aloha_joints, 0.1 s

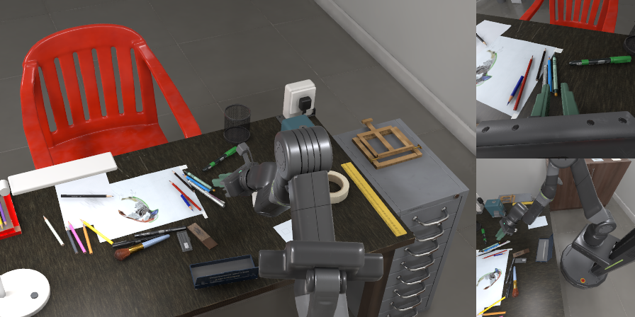R joints -37 45 97 -66 -30 -137, 537 449 806, 28 78 -56, 94 -34 0, 17. Torso joints 289. Camera -790 -95 2129, 71 26 -65, 37 -93 3
[-0.641, 0.779, 1.700, -1.151, -0.521, -2.396, 0.15, 0.289]

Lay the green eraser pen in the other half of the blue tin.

[-0.659, 0.820, 1.688, -1.061, -0.523, -2.475, 0.15, 0.289]
